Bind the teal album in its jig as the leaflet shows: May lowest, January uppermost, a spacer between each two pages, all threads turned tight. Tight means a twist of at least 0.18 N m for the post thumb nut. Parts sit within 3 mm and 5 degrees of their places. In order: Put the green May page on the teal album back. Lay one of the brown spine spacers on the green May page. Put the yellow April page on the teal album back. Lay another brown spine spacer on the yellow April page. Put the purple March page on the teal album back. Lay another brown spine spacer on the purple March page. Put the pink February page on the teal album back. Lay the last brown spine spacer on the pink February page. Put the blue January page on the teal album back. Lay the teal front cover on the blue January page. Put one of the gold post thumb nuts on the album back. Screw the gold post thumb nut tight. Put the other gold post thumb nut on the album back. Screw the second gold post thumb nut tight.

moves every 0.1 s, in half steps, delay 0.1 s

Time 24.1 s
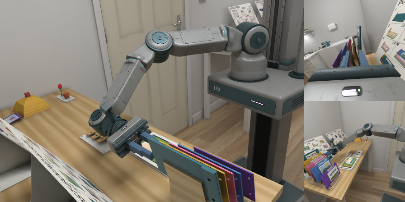C524 R497594378569500428430524433015e502553484

R509502492
R507500492
R509500491
R513500487
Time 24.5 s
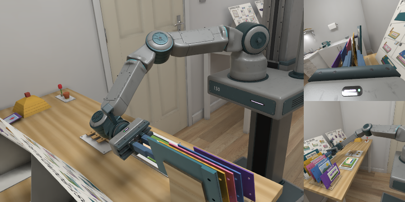C524 R499594376570500428430524433015e502554483

R516502484
R516500484
R516500484
hold
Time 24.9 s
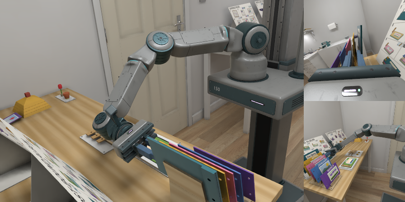C524 R502594373570500428430524433015e503554481

hold
R500500500
hold
R502500501500500500485
hold
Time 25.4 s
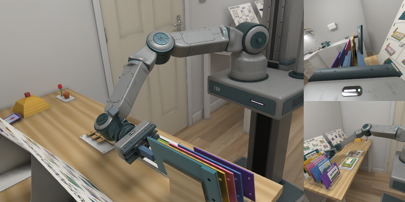C524 R503594372570500428430524433013e503554481

R500500500
hold
R500498500
R496484501
R489468503
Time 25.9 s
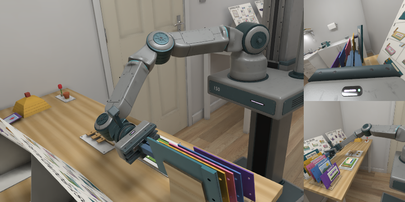C524 R503594372570500428430524433002e503554481

R475444511e501464503
R461426523500498500500
R449412532
R444412540503500497500
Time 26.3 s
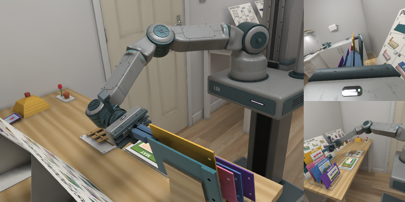C524 R495579376570501429431524432002e503545483

R448426561513500485500
R456446582523500476500
R466482596532502467500
R477512600540502463500e492484575
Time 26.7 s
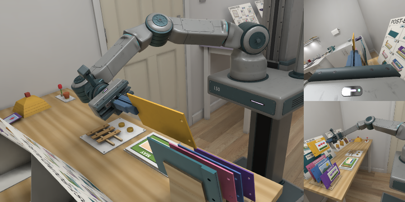C524 R487568389570501428434540437002e502539489

R489546595542502461500
R497568590544502462500e494508568
R501580585544502464500e496510556
R502582583544504464500e496512549
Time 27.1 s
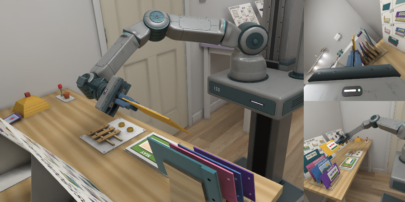C524 R485578408569505427448573456002e501537505

R502582583546504465500e497518552
R502582583546504465500e499520548
R500580582543502466500e501524542
R501578578541502467500e499532540
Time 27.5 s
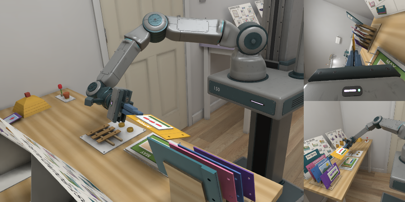C524 R485597427568511428472595488002e501542517

R496570570535502472500
R491556558528502478500
R491538539520500485500
R494524525511500491500
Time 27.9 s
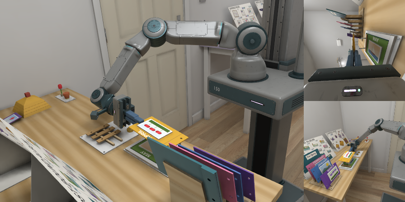C524 R484609440569514429488599509002e500547521

R497512514
hold
R500500500500500500500
hold
hold
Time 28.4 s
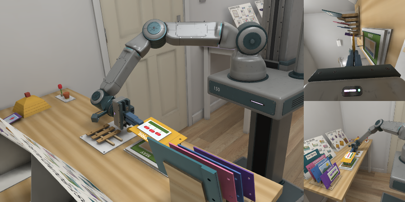C524 R484611442570515430490599511002e500548522

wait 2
R501504498500502500500
R501510498499502497500
R501514498499502497500
R500516500
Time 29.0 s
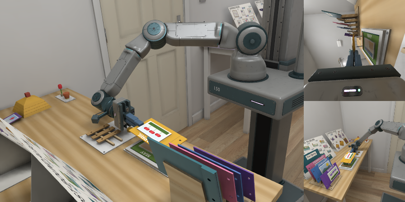C524 R484612441569514429491599510002e500550522

R500514500
R500516500
R501516498504500506500
R503516499508500509500
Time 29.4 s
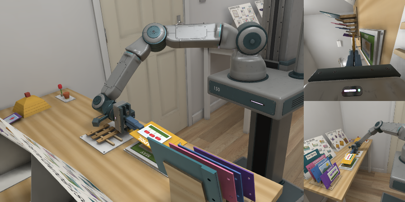C524 R484615441569514429491599511002e500552521

R503512499509500509500
R503512499510500508500
R501508498
R500502500501500503500
